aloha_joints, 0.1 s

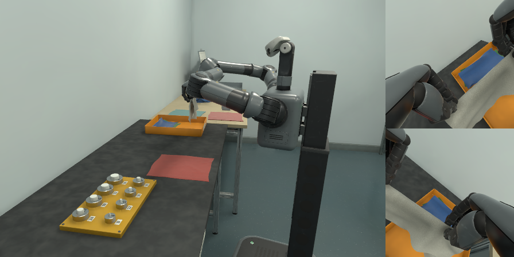R joints 88 92 -72 108 102 -58 19, 605 -275 226, -2 9 -100, 94 35 1, 0, tips 16 44 121, 24 56 124, 6 57 123, -13 53 121. L joints 102 32 -71 100 67 -92 98, 562 -114 233, 4 -9 -100, -99 -14 -2, 0, tips 17 -40 122, 24 -48 124, 6 -48 125, -13 -48 121. Torso joints 567. Base. Camera -72 1352 523, 37 -89 -28, -92 -39 2
[1.777, 0.567, -1.240, 1.743, 1.176, -1.605, 1.703, 0.00, 0.017, -0.040, 0.122, 0.024, -0.048, 0.124, 0.006, -0.048, 0.125, -0.013, -0.048, 0.121, 1.544, 1.608, -1.256, 1.893, 1.786, -1.019, 0.340, 0.00, 0.016, 0.044, 0.121, 0.024, 0.056, 0.124, 0.006, 0.057, 0.123, -0.013, 0.053, 0.121, 0.567, 0.000, 0.000, 0.000]

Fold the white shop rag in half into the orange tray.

[1.803, 0.479, -1.246, 1.651, 1.173, -1.606, 1.705, 0.00, 0.020, -0.060, 0.113, 0.023, -0.034, 0.118, 0.006, -0.040, 0.120, -0.013, -0.048, 0.121, 1.522, 1.630, -1.243, 1.839, 1.837, -1.028, 0.240, 0.00, 0.020, 0.062, 0.112, 0.023, 0.043, 0.119, 0.006, 0.052, 0.121, -0.013, 0.053, 0.121, 0.567, 0.000, 0.000, 0.000]
